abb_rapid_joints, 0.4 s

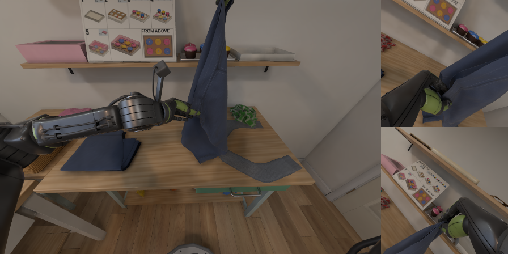R joints -27 144 68 80 105 -55 31, 537 -144 1446, 48 15 -86, 82 26 51, 0, tips 15 40 125, 22 51 126, 5 51 126, -12 47 122, -28 49 109. L joints 92 30 -78 120 45 -67 145, 480 -72 1162, 20 -87 -46, -93 -31 18, 14, tips 15 -31 125, 21 -60 126, 4 -60 125, -12 -60 122, -27 -61 109. Torso joints 430. Base. Head -7 40. Camera 108 -11 1408, 76 -9 -65, -12 -99 0
T_ROB_R: MoveAbsJ [-27.2,144.1,68.4,80.4,105.1,-55.3,30.8], vmax, fine, tool0;
T_ROB_R: g_MoveTo 0.0;
T_ROB_R: Set_thumb [14.6,40.1,124.6];
T_ROB_R: Set_index [22.0,51.1,125.9];
T_ROB_R: Set_middle [4.6,50.7,126.0];
T_ROB_R: Set_ring [-12.4,46.8,122.0];
T_ROB_R: Set_little [-27.6,48.7,109.4];
T_ROB_L: MoveAbsJ [92.0,29.5,-77.8,120.3,45.2,-67.3,144.7], vmax, fine, tool0;
T_ROB_L: g_MoveTo 13.6;
T_ROB_L: Set_thumb [15.4,-31.1,124.9];
T_ROB_L: Set_index [21.0,-59.6,125.7];
T_ROB_L: Set_middle [4.2,-59.9,125.4];
T_ROB_L: Set_ring [-12.5,-59.7,121.9];
T_ROB_L: Set_little [-27.4,-61.1,109.2];
Set_torso [429.5];
Set_base [0.0,0.0,0.0];
Set_head [-7.0,40.1];

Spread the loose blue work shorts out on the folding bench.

T_ROB_R: MoveAbsJ [-27.1,144.2,68.4,80.2,105.2,-55.4,30.7], vmax, fine, tool0;
T_ROB_R: Set_thumb [19.4,74.9,106.6];
T_ROB_R: Set_index [18.3,30.3,116.0];
T_ROB_R: Set_middle [5.2,39.5,120.5];
T_ROB_R: Set_ring [-12.4,46.7,122.0];
T_ROB_R: Set_little [-27.5,48.7,109.4];
T_ROB_L: g_MoveTo 0.0;
T_ROB_L: Set_thumb [15.4,-41.1,124.5];
T_ROB_L: Set_index [21.1,-49.6,125.4];
T_ROB_L: Set_middle [4.2,-51.2,125.5];
T_ROB_L: Set_ring [-12.5,-49.9,122.0];
T_ROB_L: Set_little [-27.5,-52.9,109.2];
Set_head [-6.8,40.1];
